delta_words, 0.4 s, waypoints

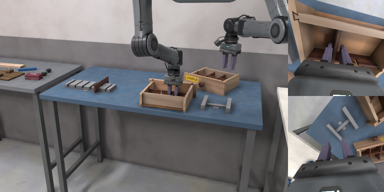R 429 417 1450, 0 100 1, -63 -1 78, 36. L 157 605 1520, 0 100 0, -95 -1 31, 26. Base. Camera 654, 0 37 93, 100 1 0

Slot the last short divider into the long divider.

R right 0 L left 4 up 35 away 2 cw 1
